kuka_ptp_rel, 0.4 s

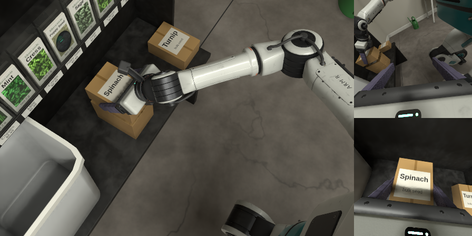R joints 69 39 -83 87 -140 58 60, 671 -214 164, 65 0 -76, 0 -100 0, 104. L joints -5 51 -10 134 94 -66 111, 299 84 225, 5 -85 -52, -95 12 -28, 128. Torso joints 88. Camera 326 72 992, 17 -34 -92, -85 -52 3

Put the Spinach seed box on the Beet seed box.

R: PTP_REL {A1 -0.15, A2 -0.27, A3 -0.02, A4 -0.43, A5 -0.13, A6 -0.24, A7 -0.02}
R: GRIP(97.9)
